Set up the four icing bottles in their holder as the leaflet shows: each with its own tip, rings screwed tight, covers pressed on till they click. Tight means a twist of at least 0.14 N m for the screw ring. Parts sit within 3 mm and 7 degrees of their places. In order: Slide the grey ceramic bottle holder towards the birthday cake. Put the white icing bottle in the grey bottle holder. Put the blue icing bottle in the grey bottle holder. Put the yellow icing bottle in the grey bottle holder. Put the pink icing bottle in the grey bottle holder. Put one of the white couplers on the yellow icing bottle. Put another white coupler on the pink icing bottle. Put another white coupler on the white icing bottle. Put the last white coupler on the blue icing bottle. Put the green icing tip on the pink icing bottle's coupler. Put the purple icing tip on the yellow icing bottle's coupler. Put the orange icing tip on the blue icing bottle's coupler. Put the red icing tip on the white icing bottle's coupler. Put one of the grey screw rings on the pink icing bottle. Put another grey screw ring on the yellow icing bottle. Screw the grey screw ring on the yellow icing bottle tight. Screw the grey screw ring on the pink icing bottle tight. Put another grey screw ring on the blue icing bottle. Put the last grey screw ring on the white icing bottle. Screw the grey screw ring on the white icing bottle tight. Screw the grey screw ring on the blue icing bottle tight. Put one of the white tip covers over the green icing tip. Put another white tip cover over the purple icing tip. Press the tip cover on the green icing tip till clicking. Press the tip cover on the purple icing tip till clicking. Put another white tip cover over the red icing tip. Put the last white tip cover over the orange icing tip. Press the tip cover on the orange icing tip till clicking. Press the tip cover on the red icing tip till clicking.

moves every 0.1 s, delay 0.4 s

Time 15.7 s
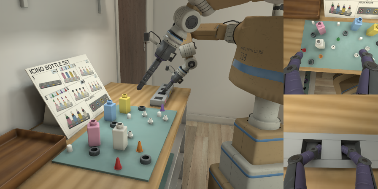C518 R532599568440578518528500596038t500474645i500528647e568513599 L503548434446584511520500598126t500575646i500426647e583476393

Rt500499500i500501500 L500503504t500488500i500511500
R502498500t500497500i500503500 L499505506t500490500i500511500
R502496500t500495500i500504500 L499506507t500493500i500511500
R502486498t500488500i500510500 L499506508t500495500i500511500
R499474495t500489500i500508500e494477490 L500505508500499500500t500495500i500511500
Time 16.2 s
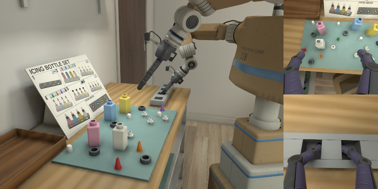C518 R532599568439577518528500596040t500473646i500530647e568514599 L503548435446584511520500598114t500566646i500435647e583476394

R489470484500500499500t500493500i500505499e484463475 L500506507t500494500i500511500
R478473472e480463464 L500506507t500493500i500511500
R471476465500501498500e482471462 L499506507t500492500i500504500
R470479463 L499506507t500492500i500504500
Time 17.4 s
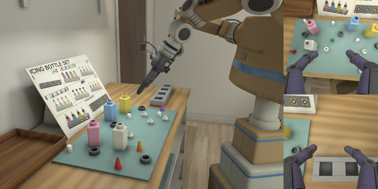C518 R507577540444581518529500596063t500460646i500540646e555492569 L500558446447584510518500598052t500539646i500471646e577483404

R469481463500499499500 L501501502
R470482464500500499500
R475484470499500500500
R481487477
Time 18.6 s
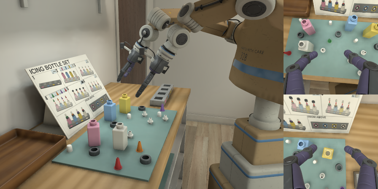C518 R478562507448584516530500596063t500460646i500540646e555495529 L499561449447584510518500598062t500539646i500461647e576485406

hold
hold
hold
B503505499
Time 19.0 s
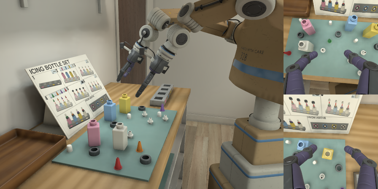C518 R477562507448584516530500596063t500460646i500540646e555495529 L499561449447584510518500598062t500539646i500461647e576485406

B508516495
B514528491
B520539488
B524546486
B525549485
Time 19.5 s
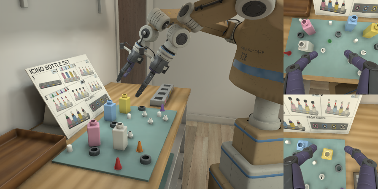C518 R477562507448584516530500595063t500460646i500540646e554495527 L499561448446584510518500598062t500539646i500461647e574485404

B525549485
B522542486
B518534489
L502498503 B511523493
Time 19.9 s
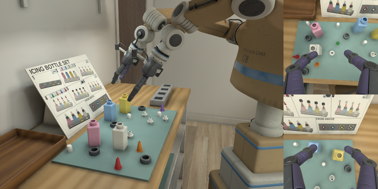C518 R471562493449584519534500594063t500460646i500540646e549495509 L491561434447584513522499598062t500539646i500461647e564485386

hold
hold
hold
hold
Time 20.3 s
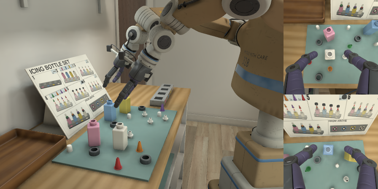C518 R465562481449584521537499593063t500460646i500540646e545494497 L483561421448584515526499597062t500539646i500461647e555484373

hold
hold
hold
hold
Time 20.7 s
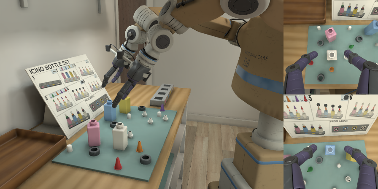C518 R466562481449584520537500593063t500460646i500540646e544495497 L483561422447584515526500596062t500539646i500461647e555485372

hold
hold
R502507501 L501508501
R503517501 L502518502
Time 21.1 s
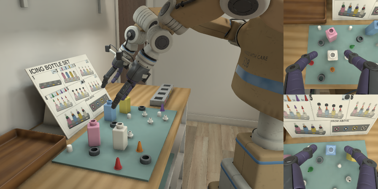C518 R465562481449584521537500593063t500460646i500540646e545495497 L482561421448584515526499597062t500539646i500461647e555485372

R503525502 L502526502
R502528502 L502530503
R502526502 L501527502
R502519501 L502521501
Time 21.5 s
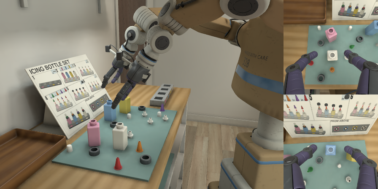C518 R466566481450584521537500593063t500460646i500540646e544497497 L483565422448584515526500597062t500539646i500461647e554487373

R503510500 L502511500
hold
hold
R502498501
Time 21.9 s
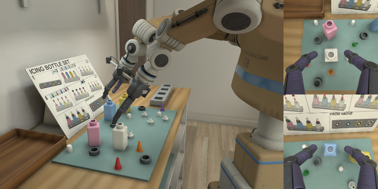C518 R465576482450584521538500593063t500460646i500540646e542503498 L482576422448584514526500597062t500539646i500461647e552494374

R502500501t500505500i500495500 L501501500t500495500i500505500
R502509501 L502510500499500500500
R502519501t500505500 L502518500t500495500i500505500
R502521500t500505500i500495500 L501520500t500495500i500505500
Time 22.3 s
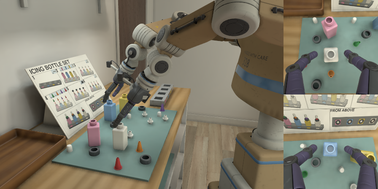C518 R466578482449584521537500593063t500460646i500540646e542503498 L483578423448584515526500596062t500539646i500461647e552495374

R502518500t500505500 L502518500500499501500t500495500i500505500
R502512501t500505500i500496500 L502512500t500495500i500505500e497516500
R502506500499500500500t500505500i500496500 L502507500500500500500t500495500i500505500e498514497
R502502500t500505500i500496500 Lt500495500i500505500
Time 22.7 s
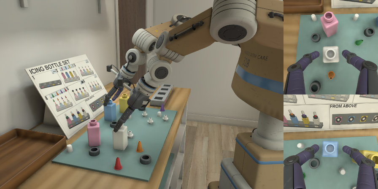C518 R465586482450584521537500593050t500467646i500534646e542508498 L482586423448584514526500597048t500532646i500468647e550499375

Rt500505500i500496500 Lt500498500i500501500
Rt500499500i500496500 Lt500494498i500509497
Rt500503499i500495499 Lt500488496i500519494
Rt500510497i500486496 Lt500483494i500527491
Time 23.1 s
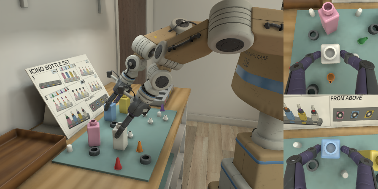C518 R465589481450584520538500593041t500472646i500530646e542510497 L483589423447584514526500597040t500528646i500472647e550504375

Rt500517495i500477493 Li500525491
R503497500t500518494i500476492 L501497499t500483494i500526491
R503489500t500518494i500475492 L502486499
R503480501 L502474497500498500500
R506473504500497500500 L502469489500491500500
R510470507500493500500 L504471480500484500500
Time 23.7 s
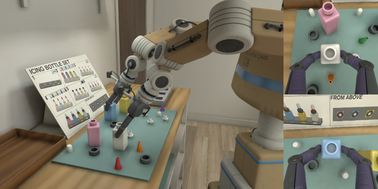C518 R466589482450584520537500593036t500474645i500527646e542510497 L483589422448584513526500597036t500526645i500473646e550504375

R512474509500491500500 L504477477500481500500
R513479510501490500500 L503481476500480500500
R513481509500489500500 L503483474500479500500
R513481510500488499500 L503483474500479500500
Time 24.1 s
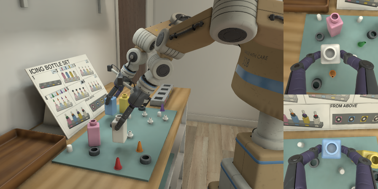C518 R467579483448584517533500595036t500475645i500527646e542502504 L483578417446584507513500599036t500526645i500473646e551496373

R514482510500488499500 L503483475499480500500
R514482509500488500500 L503483475499480500500
R513482509500489500500 L503483475500480500500
R513482509500489499500 L503483475500480500500
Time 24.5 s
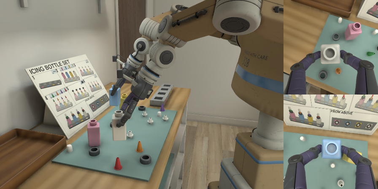C518 R473570487446584508514500599036t500475645i500527646e544493518 L484570405447584489479500598036t500526645i500473646e552492373

R511484508500490499500 L503485478500483500500e502496511
R508488506500493500500 L503489483499487500500e504494512
R505493503 L502493490499493500500
hold
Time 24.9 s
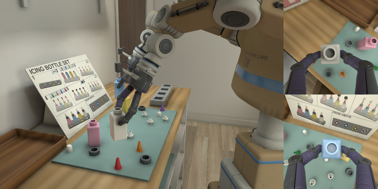C518 R478564491445584499499500600036t500475645i500527646e548488531 L484564395452584475454499589036t500526645i500473646e553490375

R502498499
hold
hold
hold
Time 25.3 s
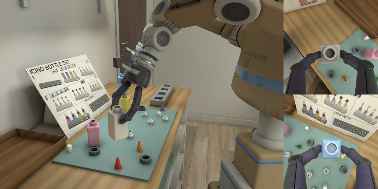C518 R479561492445584496493500600036t500475645i500527646e550486536 L485561390455584469443500582036t500526645i500473646e554488378

R501498498
hold
hold
hold
B498498496
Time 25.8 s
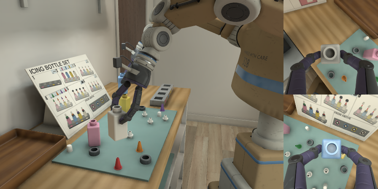C518 R479561492446584496493500600036t500475645i500527646e550486535 L485561390455584469444500583036t500526645i500473646e554488378

B493493484
R503498501500499500500 B485487467
B477480452
R504497503 B472476441
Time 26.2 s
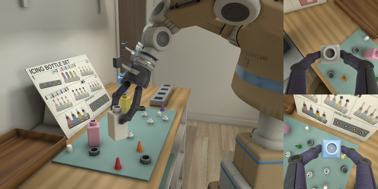C518 R480561493446584496493500600036t500475645i500527646e551486536 L484562391455584469444500583036t500526645i500473646e554488379

B470474436
B470474436
B472476440
B477479449
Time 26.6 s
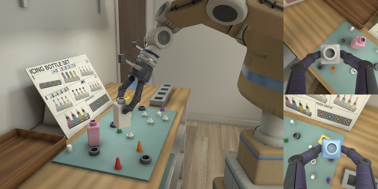C518 R497561520446584503506500600036t500475645i500527646e573486554 L488561419451584476456500590036t500526645i500473646e555487397

B484485465
B491492482
L499499497501500500500
L500499497
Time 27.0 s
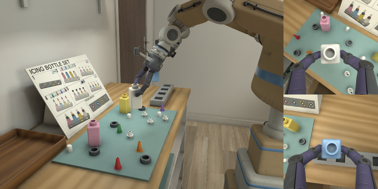C518 R527561555447584513525500597036t500475645i500527646e605486571 L499561457447584485473500596036t500526645i500473646e559488421

hold
hold
hold
L502498499
